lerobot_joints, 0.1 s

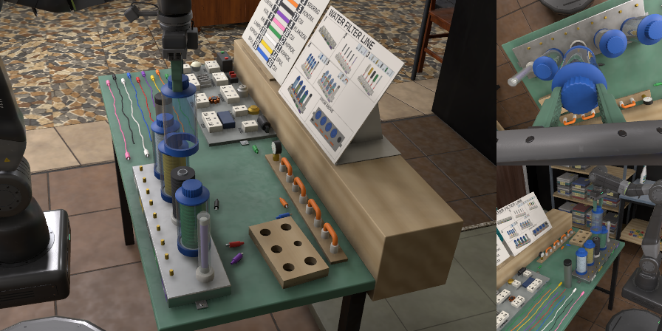R joints -6 11 68 0 101 -163, 461 -26 405, 0 0 -100, 19 98 0, 43. Torso joints 395. Base. Camera 330 -1166 957, 21 80 -56, 97 -23 2
{"j1.pos": -5.7, "j2.pos": 11.0, "j3.pos": 67.7, "j4.pos": -0.2, "j5.pos": 101.3, "j6.pos": -163.4, "grip.pos": 39, "t1.pos": 395.3, "forward.pos": 0.0, "left.pos": 0.0, "turn_left.pos": 0.0}

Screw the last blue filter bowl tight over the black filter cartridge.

{"j1.pos": -5.0, "j2.pos": 10.9, "j3.pos": 71.9, "j4.pos": -0.3, "j5.pos": 97.2, "j6.pos": -164.1, "grip.pos": 30, "t1.pos": 395.3, "forward.pos": -0.2, "left.pos": -0.2, "turn_left.pos": 0.0}
